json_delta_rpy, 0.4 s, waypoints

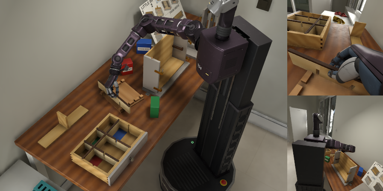R 469 -281 65, -12 50 -86, 97 22 0, 4, tips 13 31 104, 20 47 105, 5 47 105, -8 34 52, -18 33 47. Base. Camera 960 910 1396, -34 -61 -72, -88 47 2

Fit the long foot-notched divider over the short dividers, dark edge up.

{"arm": {"position": {"x": 0.0, "y": -0.3, "z": 76.8}, "rotation": {"roll": 0.4, "pitch": -0.2, "yaw": 0.0}, "grip": 0.00, "thumb": {"thumb_x": 1.1, "thumb_y": 9.0, "thumb_z": -3.0}, "index": {"index_x": -1.0, "index_y": -5.9, "index_z": -2.1}, "middle": {"middle_x": -0.2, "middle_y": -5.0, "middle_z": -2.8}, "ring": {"ring_x": -0.5, "ring_y": -0.1, "ring_z": -3.2}, "little": {"little_x": 0.0, "little_y": 1.0, "little_z": -2.7}}, "base": {"forward": -0.2, "left": -0.4, "turn_left": 0.0}}
